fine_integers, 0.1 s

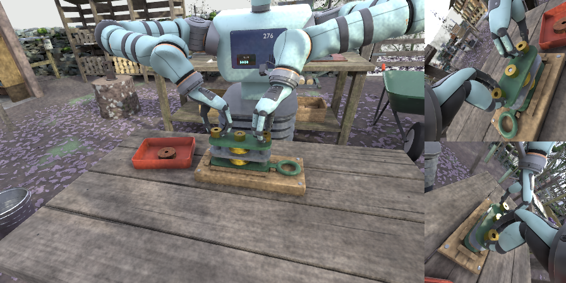R 465 -62 125, 1 -2 -100, 7 100 -2, 21, tips 13 23 104, 18 57 105, 3 57 104. L 466 57 124, 0 1 -100, -91 42 1, 20, tips 14 -24 104, 18 -56 105, 4 -58 105. Base. Camera 932 79 377, -82 -27 -50, -28 96 -7
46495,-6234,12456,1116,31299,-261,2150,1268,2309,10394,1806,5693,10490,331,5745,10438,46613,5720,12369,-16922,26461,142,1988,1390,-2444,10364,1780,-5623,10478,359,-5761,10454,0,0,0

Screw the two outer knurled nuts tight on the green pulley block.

46500,-6173,12421,8147,30321,-105,629,1568,4409,9694,1706,4393,10090,331,5245,10338,46678,5853,12334,-10297,29743,87,518,1479,-4812,9464,1752,-4022,9975,413,-4951,10252,11,7,1
